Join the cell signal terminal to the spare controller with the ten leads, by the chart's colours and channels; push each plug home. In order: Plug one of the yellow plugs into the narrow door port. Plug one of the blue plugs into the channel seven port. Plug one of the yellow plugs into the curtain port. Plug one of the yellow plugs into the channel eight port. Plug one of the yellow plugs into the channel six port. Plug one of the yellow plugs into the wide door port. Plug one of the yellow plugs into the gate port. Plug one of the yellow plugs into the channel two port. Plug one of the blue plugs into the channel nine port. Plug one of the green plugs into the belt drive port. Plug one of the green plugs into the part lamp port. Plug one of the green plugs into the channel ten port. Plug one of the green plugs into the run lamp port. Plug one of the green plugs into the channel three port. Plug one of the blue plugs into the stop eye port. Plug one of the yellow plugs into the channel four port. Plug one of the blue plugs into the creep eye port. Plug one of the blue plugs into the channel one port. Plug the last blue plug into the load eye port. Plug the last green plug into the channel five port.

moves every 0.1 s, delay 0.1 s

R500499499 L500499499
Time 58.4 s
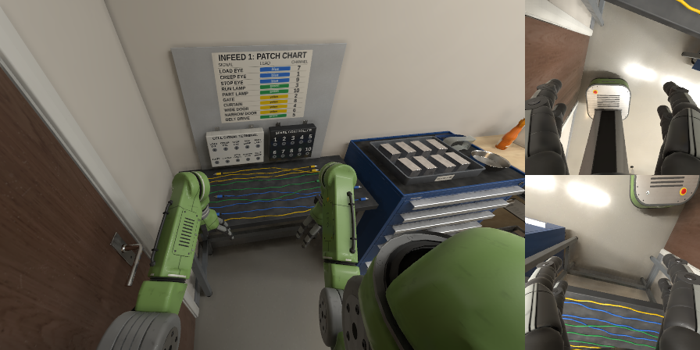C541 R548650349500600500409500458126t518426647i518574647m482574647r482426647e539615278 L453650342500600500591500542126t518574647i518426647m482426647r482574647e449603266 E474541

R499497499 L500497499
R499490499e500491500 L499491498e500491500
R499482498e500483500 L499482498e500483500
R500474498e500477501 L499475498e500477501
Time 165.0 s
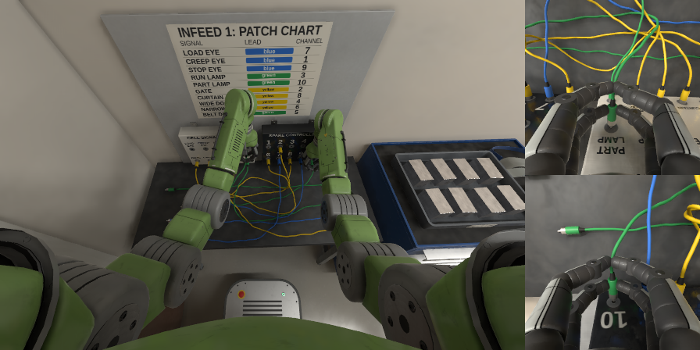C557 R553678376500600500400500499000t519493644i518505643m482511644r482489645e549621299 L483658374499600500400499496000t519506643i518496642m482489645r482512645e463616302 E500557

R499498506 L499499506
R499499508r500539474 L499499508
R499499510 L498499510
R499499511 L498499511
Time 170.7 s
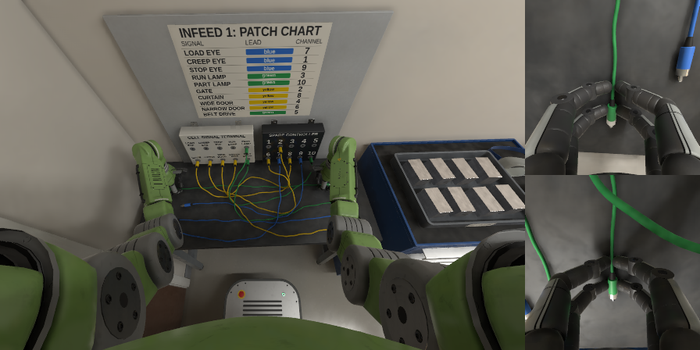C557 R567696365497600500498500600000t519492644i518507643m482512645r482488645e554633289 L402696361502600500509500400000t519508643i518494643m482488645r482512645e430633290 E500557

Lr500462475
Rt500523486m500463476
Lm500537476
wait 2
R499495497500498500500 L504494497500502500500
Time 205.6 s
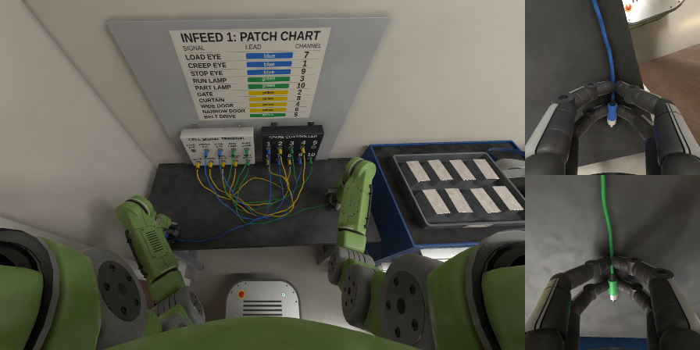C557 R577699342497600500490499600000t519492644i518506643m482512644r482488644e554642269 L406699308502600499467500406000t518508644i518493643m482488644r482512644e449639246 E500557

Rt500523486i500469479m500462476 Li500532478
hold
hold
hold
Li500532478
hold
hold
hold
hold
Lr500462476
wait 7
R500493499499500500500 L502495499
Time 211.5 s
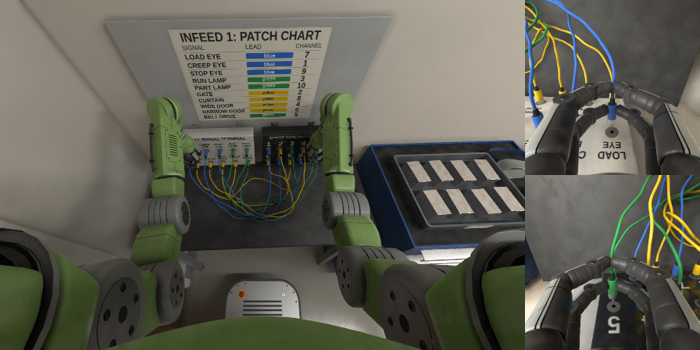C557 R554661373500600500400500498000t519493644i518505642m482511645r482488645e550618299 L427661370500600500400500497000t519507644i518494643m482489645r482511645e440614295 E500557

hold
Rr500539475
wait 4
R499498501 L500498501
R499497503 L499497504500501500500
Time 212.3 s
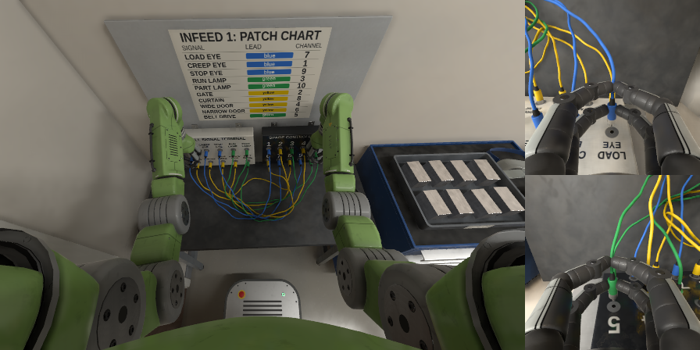C557 R554660374500600500400500498000t519493644i518505642m482511645r482489645e550618299 L427660370500600500400500497000t519507643i518494643m482489645r482511645e440614295 E500557

R500498504 L499498505
R500499504 L500499504
R500499504 L500499504
R500499503 L500498504
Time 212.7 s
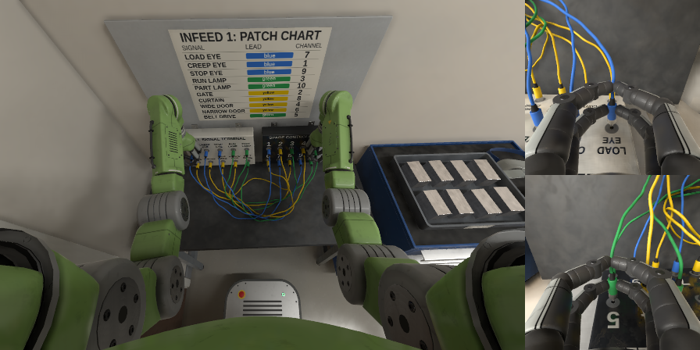C557 R554660376500600500400500498000t519493644i518505642m482508644r482492644e550617301 L427660373500600500400500498000t519507643i518494643m482489645r482511645e439613297 E500557

R500500504 L500500504
R500499505i500470479m500469479r500532478 L500499506r500462475
R500499506 L500499507
R500500507i500469478 L500499508
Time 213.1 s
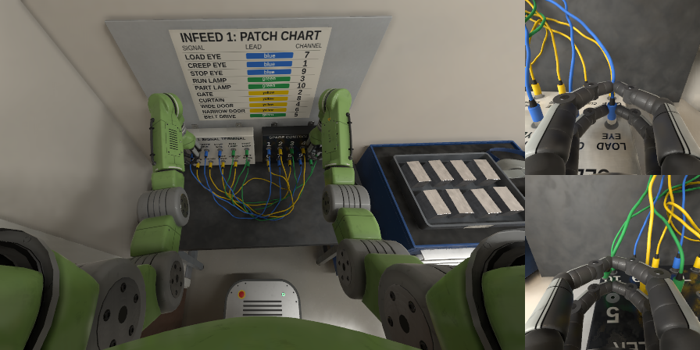C557 R553660379500600500400500498000t519496643i518504643m482504642r482495643e550616304 L427660375500600499400500497000t519507643i518494643m482489645r482511645e439612301 E500557

R500500508m500468478 L500499510
R499500507 L500498511
Rt499522486r500533477 L500499508
Rt500495504i500505504m500506504r500495504
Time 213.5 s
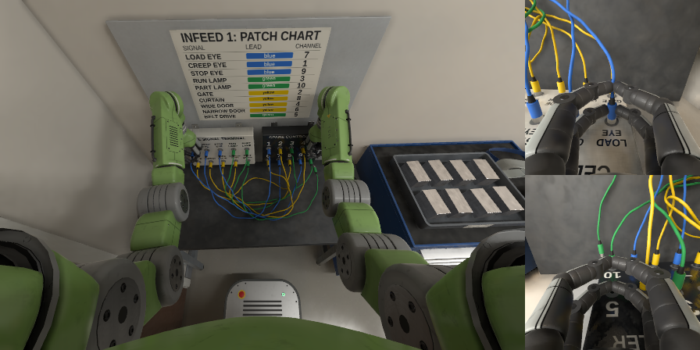C557 R553660382500600500400500498000t518495643i518504643m482504643r482495643e549614307 L427660377500600499400500497000t519507643i518494643m482489645r482511645e439611304 E500557

R501501497t500498503i500502504m500503504r500498503 L500499502
R501501494m500502503r500499502 L500499498
R501501494t500504500i500498501m500498501r500503501 L500499498
Rt500504500i500497500m500497500
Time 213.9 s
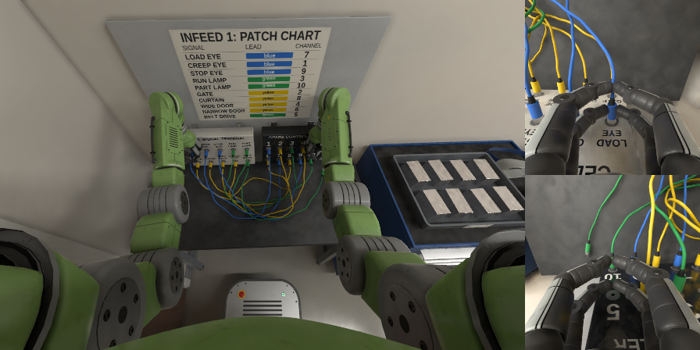C557 R554660379500600500400500498000t519493647i518507647m482507646r482492646e550615304 L427660375500600500400500497000t519507643i518494643m482489645r482511645e439612300 E500557

Rt500506497i500491496m500491496r500508496
R500499498t500511495i500483492m500484492r500515492
Rt500504498i500493497m500494497r500505497
Rm500495499r500505499 L500499499
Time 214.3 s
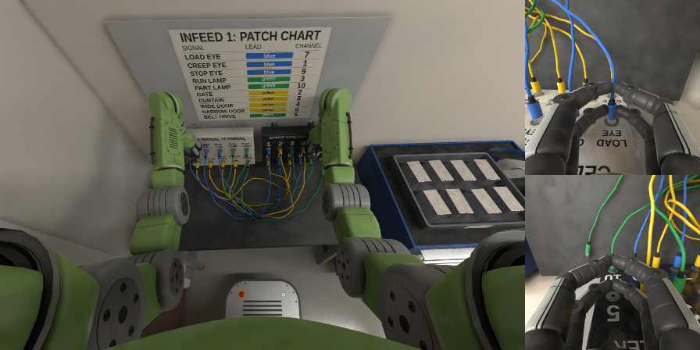C557 R553660379500600500400500498000t519494647i518506647m482506646r482494646e550616303 L427660375500600500400500498000t519507643i518494643m482489645r482511645e439612300 E500557

Rt500503499r500504499
Ri500494498m500495498
Ri500495498
hold
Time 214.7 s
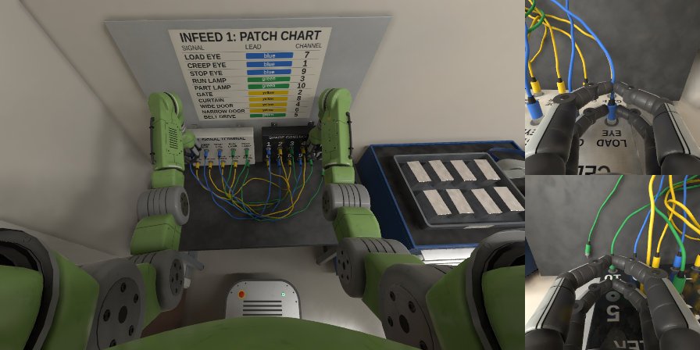C557 R553660379500600500400500498000t519493647i518506647m482506647r482493647e550616303 L427660375500600500400500498000t519507644i518494643m482489645r482511645e439612300 E500557

Rt500503498m500496498
Rr500504498
hold
hold
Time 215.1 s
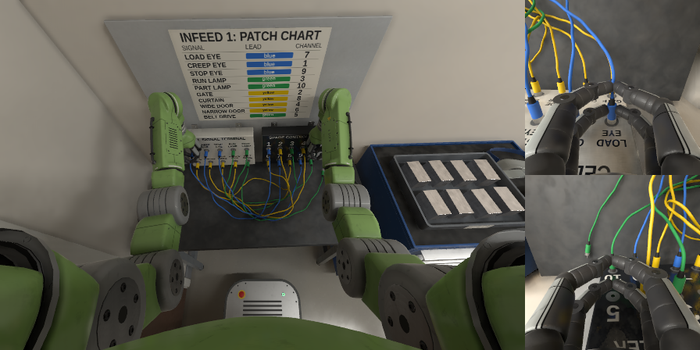C557 R553660379500600500400500498000t519493646i518506647m482506646r482493647e550616303 L427660375500600500400500498000t519507644i518494643m482489645r482511645e439612300 E500557

Rr500504498
hold
hold
hold
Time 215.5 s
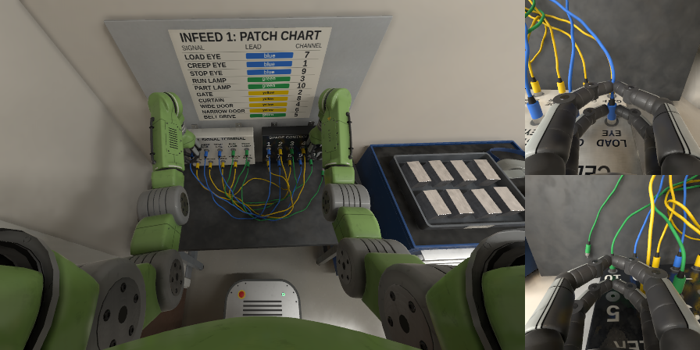C557 R553660379500600500400500498000t519493646i518506647m482506646r482493646e550616303 L427660375500600500400500498000t519507644i518494643m482489645r482511645e439612300 E500557

Ri500496498
hold
Rt500502498
Rt500499499i500500499m500501499r500500499 Lt500485491i500523486m500529484r500471484
R502499498t500492500i500508500m500508500r500493500 L500498498t500499499i500505498m500510496r500490496
R507501496500502500500t500489500i500513500m500513500r500488500 L500492494500499500500t500509503i500490503m500496502r500505502
R514503493500503500500t500490501i500512501 L500486489500497500500t500511503i500488503m500494501r500507501
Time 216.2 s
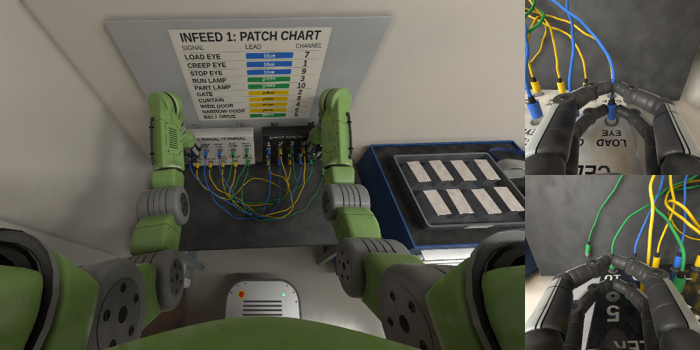C557 R554660378500600500400500498005t519488646i518509646m482510646r482490646e550616303 L427660375500600500400500498000t519508644i518493644m482488645r482512645e439612299 E500557

R523505490500505500500 L494485479500493500500t500510503i500487503m500493502r500507502
R529506488500506500500t500499500m500502500r500498500 L487489471500489500500t500504501i500494502m500495501r500504501
R530509487500507500500i500501500 L479498464500486500500
R528513489500507500500t500501500 L474507461499484500500t500502500i500498500m500498500r500502500
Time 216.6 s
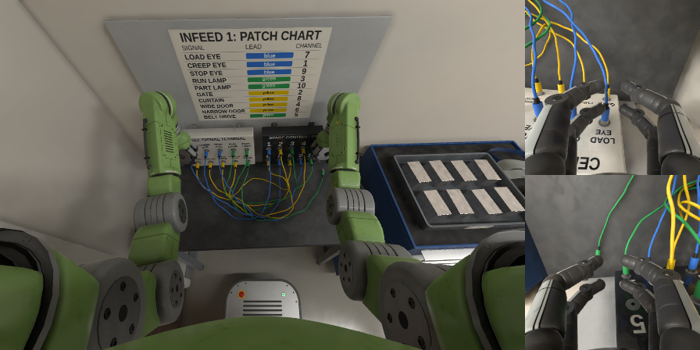C557 R564663375500600500400500505021t519481646i518518647m482519646r482481646e554619299 L423655366500600501401500486021t519518647i518481647m482482647r482518647e438614291 E500557

R521521494500507500500 L472514460499485500500t500505500i500496500m500496500r500505500
R513528499499507500500t500501500i500499500m500499500r500501500 L473516461499486500500t500502500i500498500m500499500r500502500
R505532503499506500500 L475519460499487500500t500506500i500494500m500494500r500506500
R501532505499505500500 L477520460499488500500t500501500i500498500m500498500r500502500
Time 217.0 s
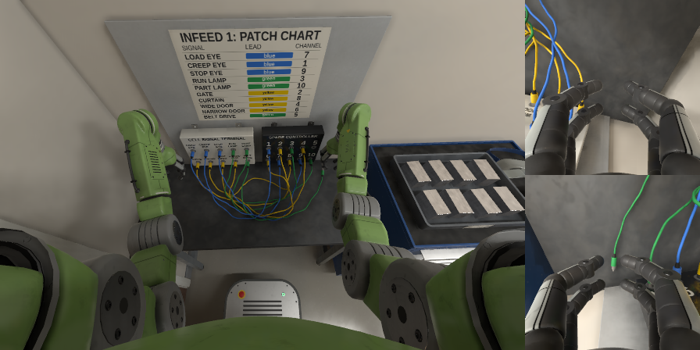C557 R571673373499600498401500516020t519482646i518518647m482518646r482482646e557621299 L411660351500600501406500465027t519522647i518479647m482479647r482521647e436620278 E500557

R498532505500505500500 L480520462499489500500t500507500i500493500m500493500r500507500
R498530505500505500500 L483518465499491500500t500501500i500498500m500498500r500502500
R498525503500504500500 L487514472499493500500t500506500i500493500m500493500r500507500
R499517503 L491509481500496500500t500510500i500490500m500489500r500510500
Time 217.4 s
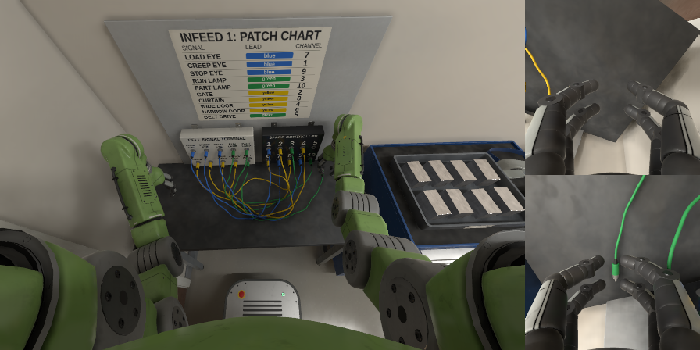C557 R571687376499600497403500523019t519482646i518518647m482518646r482482646e557621302 L403669335500600500413500451038t519527647i518473647m482473647r482527647e437626268 E500557

R499509501501501500500 L495505490500498500500t500515500i500485500m500485500r500515500
Lt500512500i500487500m500487500r500513500
hold
Li500496499
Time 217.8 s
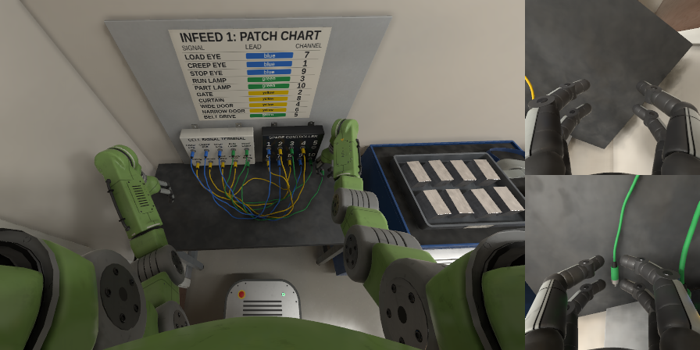C557 R571690376499600497403500524019t519482646i518518647m482518646r482482646e557621302 L401670332500600500414500450066t519541647i518459647m482459647r482541647e437627266 E500557

hold
hold
R501499499
hold
hold
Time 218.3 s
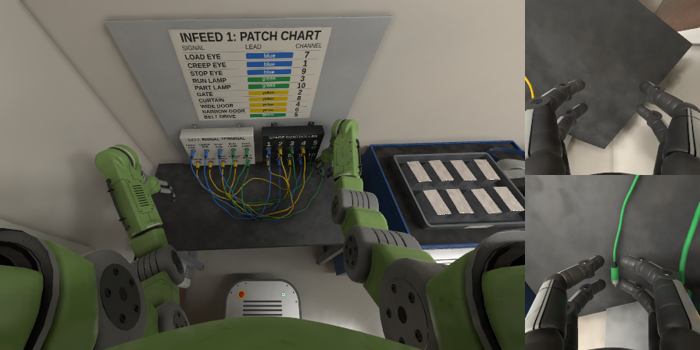C557 R571690376499600497403500524019t519482646i518518647m482518646r482482646e557622302 L401670332500600500414500450070t519542647i518457646m482457647r482543647e437627266 E500557

hold
R499505499
R498511498
R497516497
R498516498
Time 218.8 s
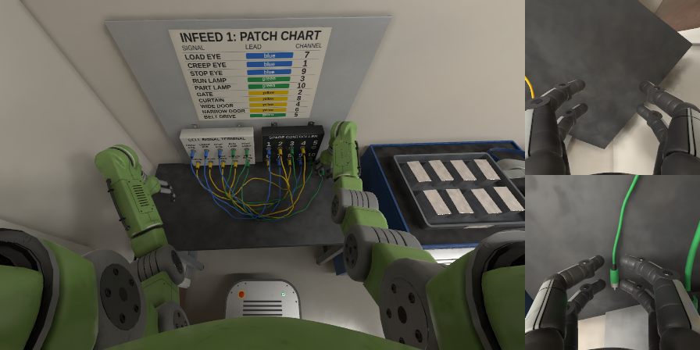C557 R570694376499600497403500524019t519482646i518518647m482518646r482482646e557622302 L401670332500600500414500450070t519542647i518457646m482457647r482543647e437627266 E500557

R499514498
R500511499t500502500i500498500m500498500r500502500
R500508498t500503499i500494498m500495499r500505499
R500505498t500512496i500482493m500483494r500517494
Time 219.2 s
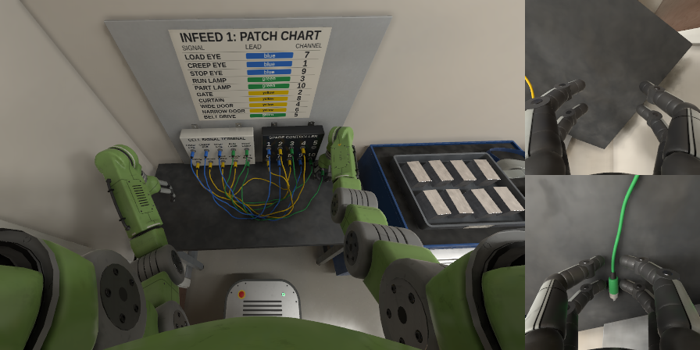C557 R570698377499600498403500524013t519485646i518514646m482515646r482485645e557622303 L401670332500600500414500450070t519542647i518457646m482457647r482543647e437627266 E500557

Rt500520491i500471485m500472486r500528486
R501503498499500500500t500518491i500475486m500474486r500526486
R501503498t500493503i500511504m500504502r500496502
Rt500498501i500502502m500498500r500502500
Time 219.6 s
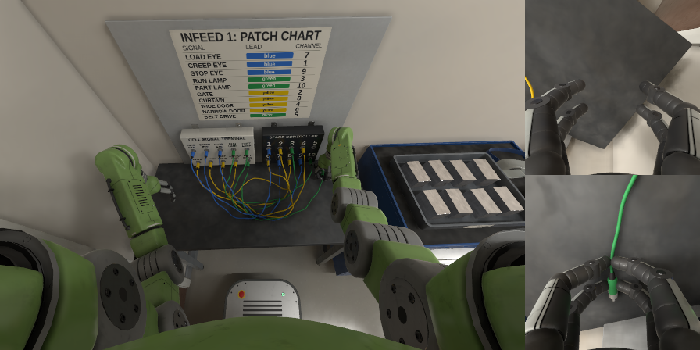C557 R570699377499600498403500524000t519491644i518506643m482512644r482488644e557621304 L401670333500600500414500450070t519542647i518457646m482457647r482543647e437627267 E500557

Rt500510496i500485493m500481492r500518492
Rt500523488i500468480m500467481r500533481
Rt500525486i500466476m500462476r500538476
Rt500524485i500466476
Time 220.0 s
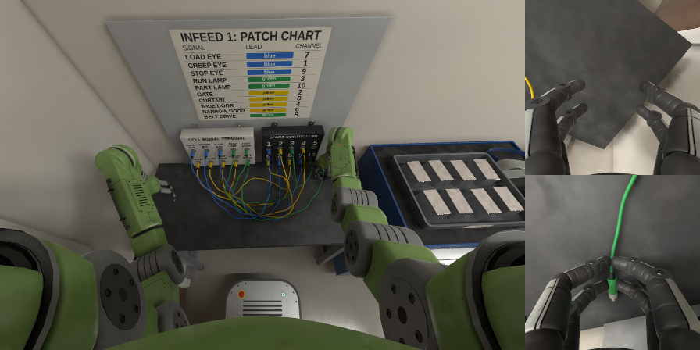C557 R570699377499600498403500524000t519493644i518506643m482511644r482489644e557621304 L401670332500600500414500450070t519542647i518457646m482457647r482543647e437627267 E500557

hold
Rm500462476r500537476
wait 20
R503494496500500500500
R506485494501500500500
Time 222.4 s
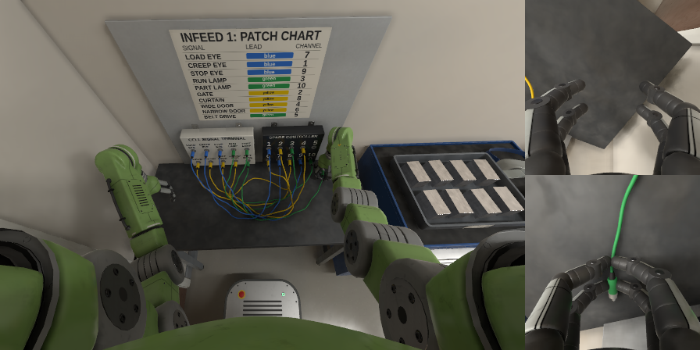C557 R571697376499600498403500524000t519493644i518506643m482511645r482489644e557622302 L401670332500600500414500450070t519542647i518457646m482457647r482543647e437627266 E500557

R507474494502499499500t500524485
R506467494r500538476
R502463493501498500500
R500461493500498500500
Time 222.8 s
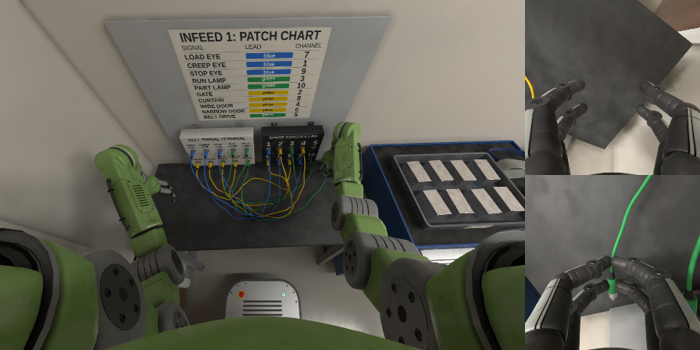C557 R572686374500600501403500522000t519493644i518505643m482511645r482489645e557625298 L401670332500600500414500450070t519542647i518457646m482457647r482543647e437627266 E500557

R498462492499497500500m500462475r500538475
R496461493499497500500
R491463493499496500500
R486465494499494500500
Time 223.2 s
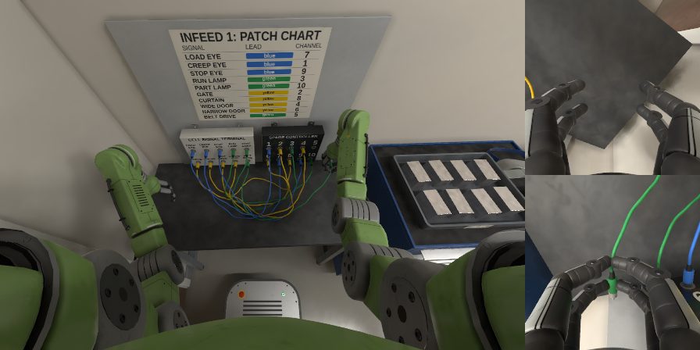C557 R571670371500600501402500518000t519493644i518505643m482511645r482489645e556623296 L401670332500600500414500450070t519542647i518457646m482457647r482543647e437627266 E500557

R478471494499493500500
R471476495499492500500
R467482498499491500500
R468487502499490500500
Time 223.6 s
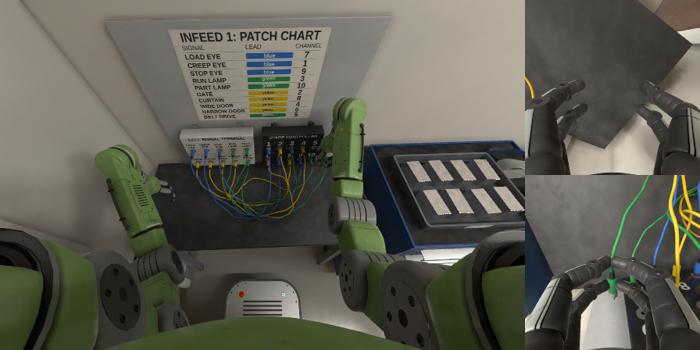C557 R560660370500600501400500507000t519493644i518505643m482511645r482489645e552620296 L401670332500600500414500450070t519542647i518457646m482457647r482543647e437627266 E500557

R478497508499491500500
R489503512500494501500
R497504508500497501500
hold
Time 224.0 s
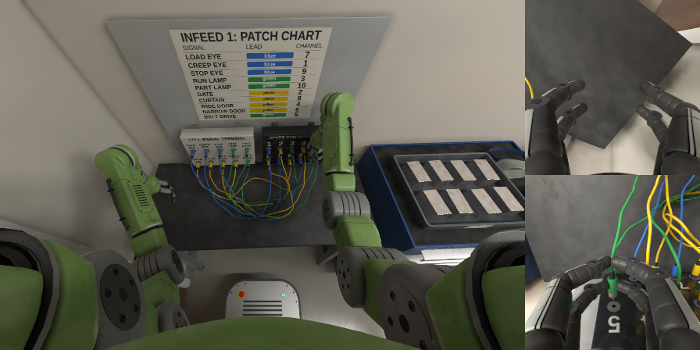C557 R554660374500600500400500497000t519493644i518505643m482511645r482489645e550618300 L401670332500600500414500450070t519542647i518457646m482457647r482543647e437627266 E500557

hold
R501498498
hold
hold
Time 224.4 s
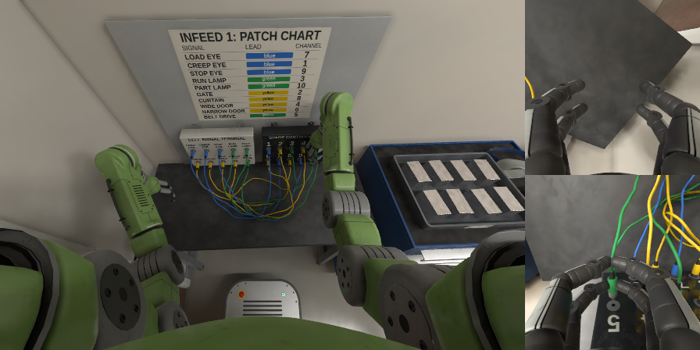C557 R554660374500600500400500497000t519493644i518505643m482511645r482489645e550618300 L401670332500600500414500450070t519542647i518457646m482457647r482543647e437627266 E500557

hold
R501500502
R501499504500501500500
R500498504
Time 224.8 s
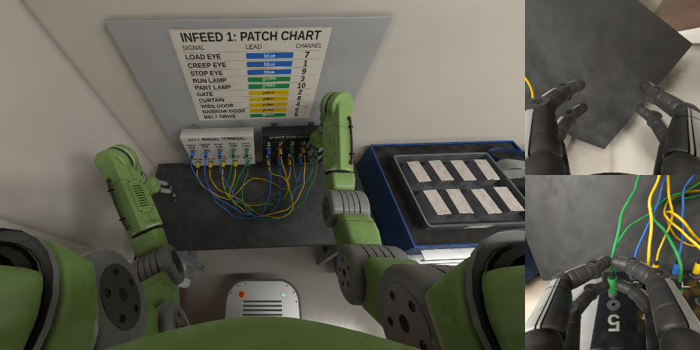C557 R554660375500600500400500498000t519492644i518505643m482511645r482489645e550618301 L401670332500600500414500450070t519542647i518457646m482457647r482543647e437627266 E500557

R500499503
R500499503
R500499504501500500500
R500499505
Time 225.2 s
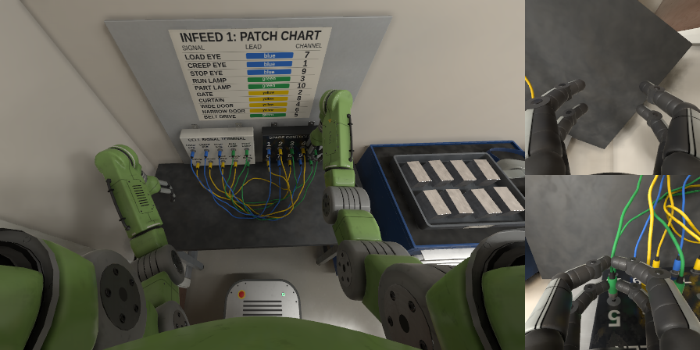C557 R554660377500600500400500498000t519492644i518505643m482511645r482489645e550617302 L401670332500600500414500450070t519542647i518457646m482457647r482543647e437627266 E500557

R500499506
R500498508
R500499509
R500499510
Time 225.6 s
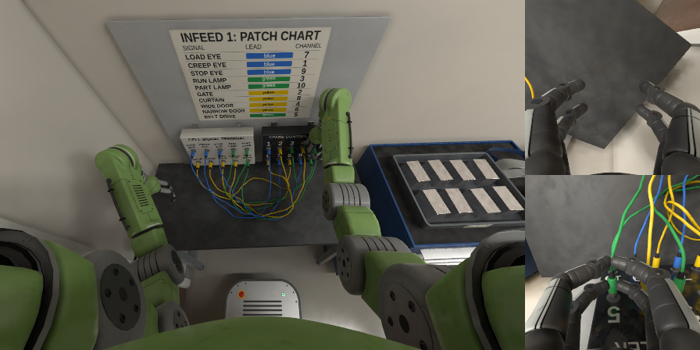C557 R554660380500600500400500498000t519492644i518505643m482511645r482489645e550615306 L401670333500600500414500450070t519542647i518457646m482457647r482543647e437627268 E500557

R500498511
hold
R501499507
R501499503
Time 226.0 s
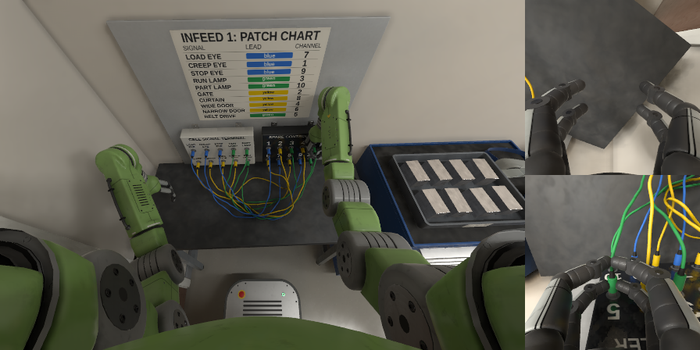C557 R554660382500600499400500498000t519492644i518505643m482511645r482489645e550615308 L401670333500600501414500450070t519542647i518457646m482457647r482543647e437627269 E500557

R501499498
R501499498m500462474
hold
hold
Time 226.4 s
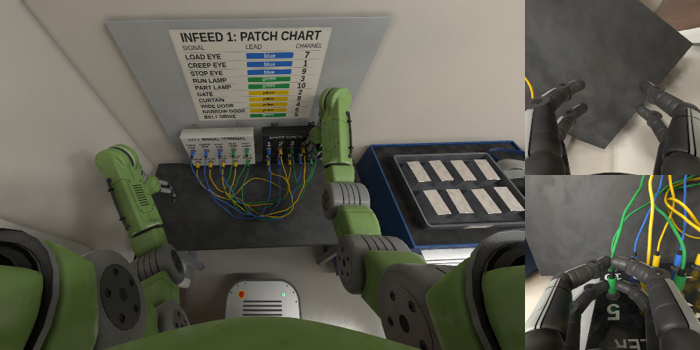C557 R554660379500600500400500498000t519492644i518505643m482511645r482489645e550616304 L401670333500600500414500450070t519542647i518457646m482457647r482543647e437627267 E500557

hold
Ri500467477m500463475
Rt500517490i500476485m500471483r500529483
Rt500502499i500496498m500490496r500510496
Rt500492502i500511503m500505501r500496501
Rt500490502i500513503m500507501r500494502
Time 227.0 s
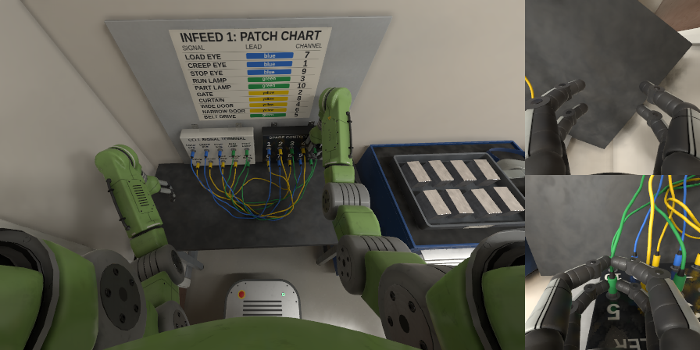C557 R554660380500600500400500498000t519491644i518506644m482512645r482488645e550616304 L401670332500600500414500450070t519542647i518457646m482457647r482543647e437627266 E500557

Rt500490502i500514503m500507501r500494502
Rt500496501i500506501m500504501
Rm500501500r500499500
R500498498i500499500m500499500
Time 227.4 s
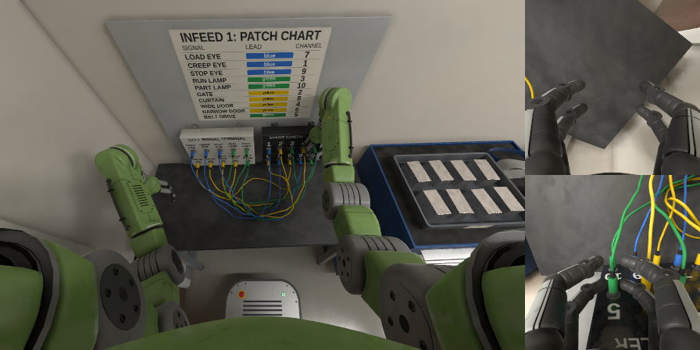C557 R554660379500600500400500498021t519482647i518519647m482519647r482482647e550616304 L401670332500600500414500450070t519542647i518457646m482457647r482543647e437627266 E500557

R500492494500501500500
R502486489500503500500
R509486481500507500500
R517490473500510500500r500499500
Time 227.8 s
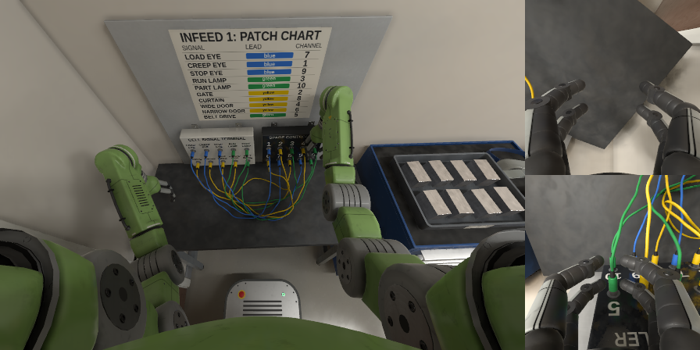C557 R554656377500600501400500501020t519482647i518518647m482518646r482483647e550616301 L401670332500600500414500450070t519542647i518457646m482457647r482543647e437627266 E500557

R525499466499513500500m500501500 L501499499
R530507463499515500500t500497500i500503500m500503500r500497500
R532513462499515500500t500495500i500505500m500505500r500495500
R531516462499514500500t500498500i500503500m500502500r500498500
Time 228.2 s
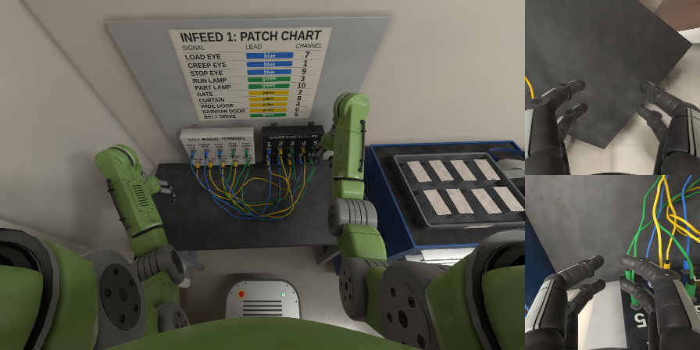C557 R564657363500600501402500520023t519481647i518519647m482519646r482481647e554622289 L401670332500600500414500450070t519542647i518457646m482457647r482543647e437627266 E500557

R529519461499513500500t500494500i500506500m500507500r500494500
R526520461499512500500t500498500i500503500m500503500r500497500
R523519463499510500500t500493500i500508500m500508500r500492500
R521518466499508500500t500498500i500502500m500502500r500498500
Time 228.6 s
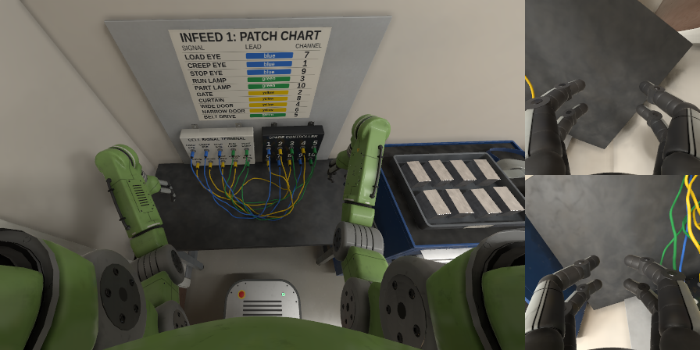C557 R575664348500600501407499537033t519476647i518524647m482524646r482476647e556629276 L401670332500600500414500450070t519542647i518457646m482457647r482543647e437627267 E500557

R516515474499507500500t500493500i500507500m500507500r500493500
R511510482500505500500t500490500i500510500m500510500r500490500
R506505490t500485500i500515500m500515500r500485500
Rr500488500
